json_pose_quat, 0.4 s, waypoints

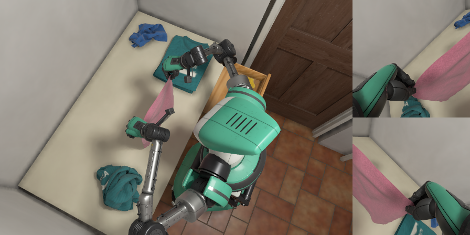R 411 -169 1155, 5 2 -100, 97 22 5, 0, tips 16 40 124, 22 49 125, 3 48 126, -13 47 121, -27 49 109. L 407 115 1155, 6 1 -100, -99 13 -5, 0, tips 14 -43 124, 22 -52 126, 4 -46 125, -12 -47 122, -28 -49 109. Base. Camera 135 352 2187, 15 -32 -93, -89 -45 2
{"right": {"position": [0.411, -0.169, 1.155], "rotation": [0.012, 0.624, 0.781, 0.023], "gripper": 0.000, "thumb": [0.016, 0.040, 0.124], "index": [0.022, 0.049, 0.125], "middle": [0.003, 0.048, 0.126], "ring": [-0.013, 0.047, 0.121], "little": [-0.027, 0.049, 0.109]}, "left": {"position": [0.407, 0.115, 1.155], "rotation": [0.026, -0.659, 0.752, -0.013], "gripper": 0.000, "thumb": [0.014, -0.043, 0.124], "index": [0.022, -0.052, 0.126], "middle": [0.004, -0.046, 0.125], "ring": [-0.012, -0.047, 0.122], "little": [-0.028, -0.049, 0.109]}, "base": [0.000, 0.000, 0.000]}

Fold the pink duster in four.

{"right": {"position": [0.411, -0.170, 1.155], "thumb": [0.020, 0.077, 0.104], "index": [0.018, 0.027, 0.114], "middle": [0.006, 0.036, 0.119]}, "left": {"position": [0.407, 0.116, 1.155], "thumb": [0.020, -0.080, 0.103], "index": [0.018, -0.029, 0.115], "middle": [0.005, -0.036, 0.120], "ring": [-0.012, -0.048, 0.122]}, "base": [0.000, 0.000, 0.001]}
